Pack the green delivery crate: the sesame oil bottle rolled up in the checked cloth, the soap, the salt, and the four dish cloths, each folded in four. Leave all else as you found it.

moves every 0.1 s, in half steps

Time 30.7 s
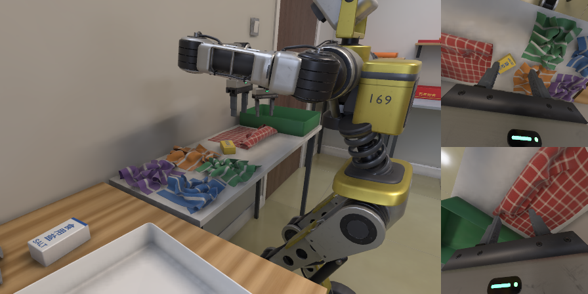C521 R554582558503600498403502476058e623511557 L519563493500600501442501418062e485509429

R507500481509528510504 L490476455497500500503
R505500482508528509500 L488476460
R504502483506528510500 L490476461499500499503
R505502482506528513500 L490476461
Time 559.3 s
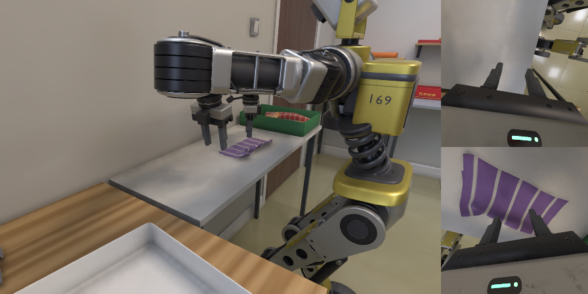C521 R532592520500600500506500600059e597551547 L499574435512598516579500439048e488512355

R496508498500536500500e497498500
R497508497500534500500e497488505
R497510497500532500500e497492503
R496510498500532500500
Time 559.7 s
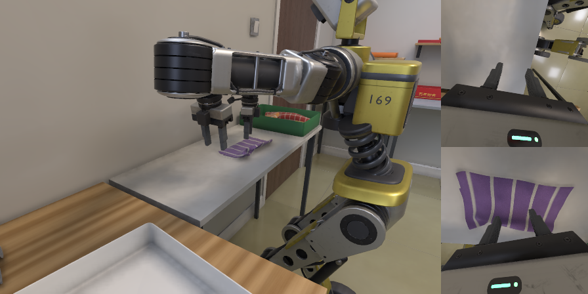C521 R531594519500600500532500595059e597550548 L499574435512598516579500439048e488512355

R496512498500528500500
R499512499500524500500
R499512499500520500500
R499512499500518500500
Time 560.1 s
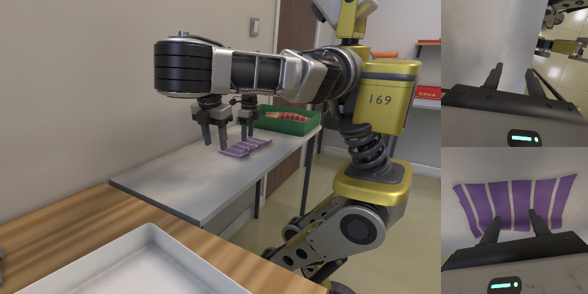C521 R531597519500600500549500587059e597552547 L499574435512598516579500439048e488512355

R499514499500514500500
R500516500500510500500
R500518500500508500500
R500520500500508500500
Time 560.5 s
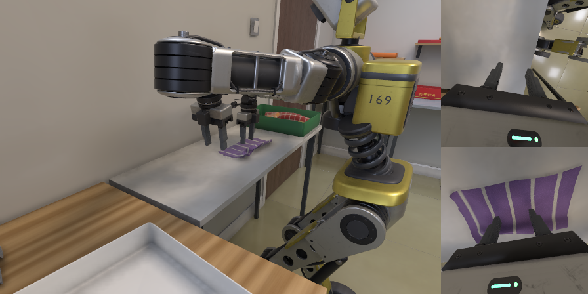C521 R531600519500600500556500583059e597554546 L499574435512598516579500439048e488512355

R500522500500506500500
R500522500500506500500
R500518500
R500514500
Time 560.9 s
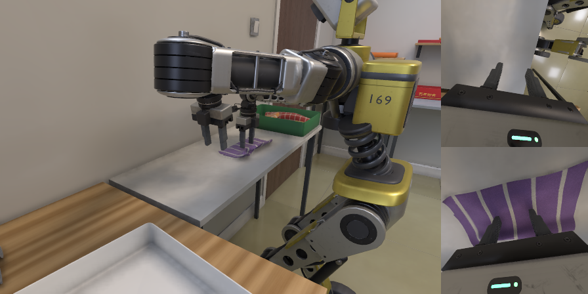C521 R531605519500600500560500580059e598555545 L499574435512598516579500439048e488512355

hold
R500502500
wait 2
R500502500
R500508500
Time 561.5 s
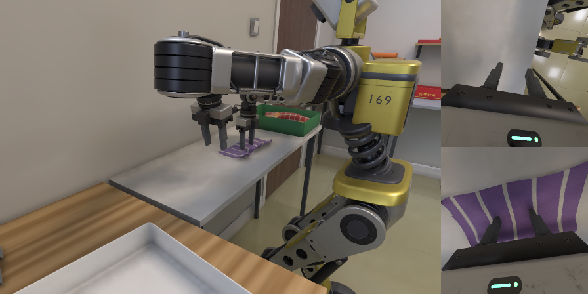C521 R531606519500600500560500580059e598556545 L499574435512598516579500439048e488512355

hold
R500504500
R500506500
hold
R500508500500502500490
R500508500500502500490
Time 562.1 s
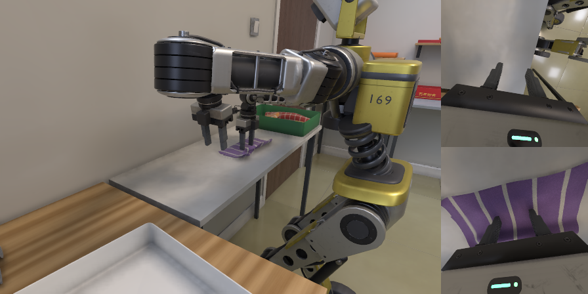C521 R530606519500600500560500580057e598556545 L499574435512598516579500439048e488512355

R501508501500500500490
hold
R503508500500500500493
hold
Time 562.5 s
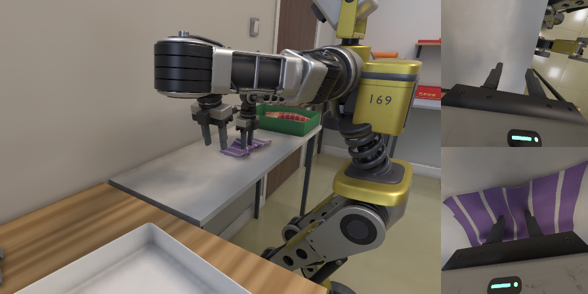C521 R530606519499600500560500580041e598556545 L499574435512598516579500439048e488512355

hold
hold
R501508499499500499490
R501508499499500499490
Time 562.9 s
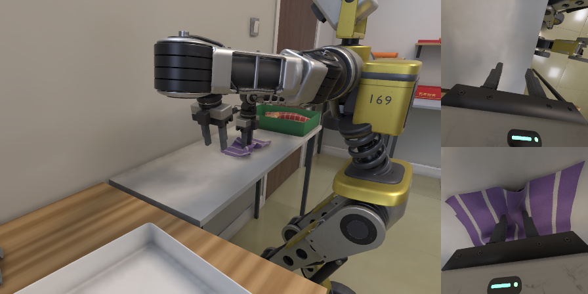C521 R530606519500600500560500580031e598556545 L499574435512598516579500439048e488512355

R501508499500500500503
hold
R501508501499500499490
R501508501499500499490
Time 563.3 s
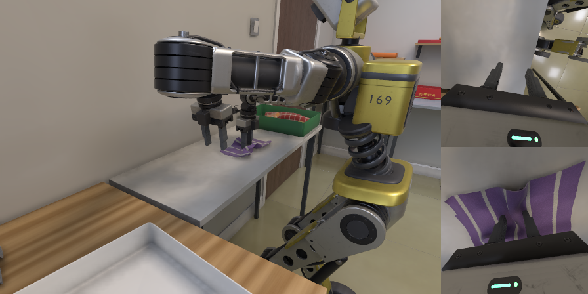C521 R530606519500600500560500580025e598556545 L499574435512598516579500439048e488512355

R503510500500500500490
hold
R501508499499500499490
R501508499499500499490
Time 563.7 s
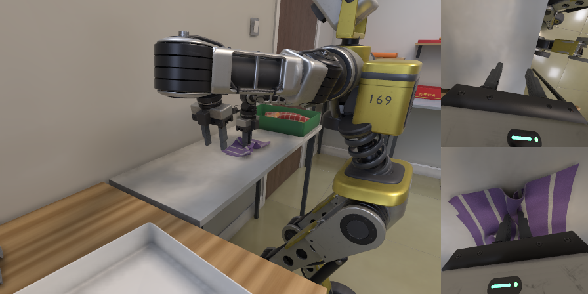C521 R530606519500600500560500580016e598556545 L499574435512598516579500439048e488512355

R501508499500500500503
hold
R501510499499500499491
R503510500499500499490
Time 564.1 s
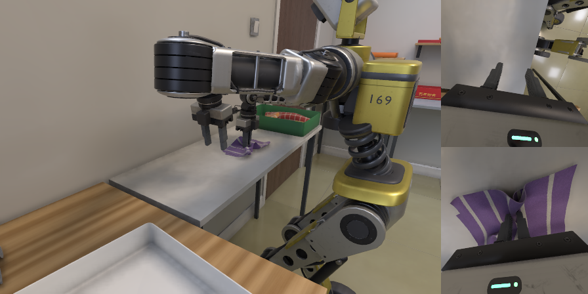C521 R530606519499600500560500580010e598556545 L499574435512598516579500439048e488512355

R501510499499500499494
R501508499500500500495
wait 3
R501510499
hold
R501508499
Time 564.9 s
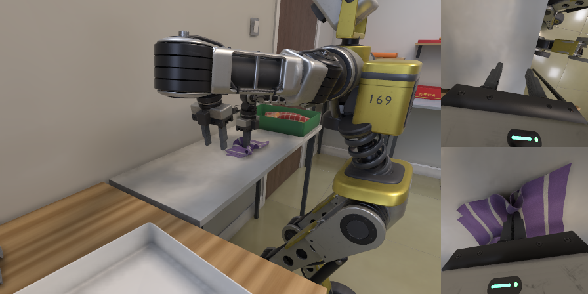C521 R530606519499600500560500580003e598556545 L499574435512598516579500439048e488512355

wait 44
R500502500
R501500499
R501494499
R503486500500498497500
R501480501
